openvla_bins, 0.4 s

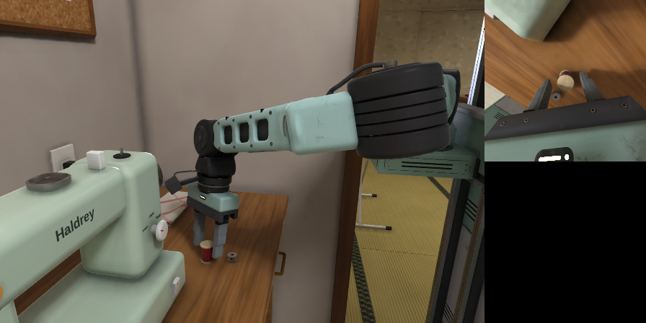R -71 173 685, -11 98 19, -67 -21 71, 55. Camera 400, 0 -96 -29

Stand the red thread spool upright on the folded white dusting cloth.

127 133 129 128 128 128 127
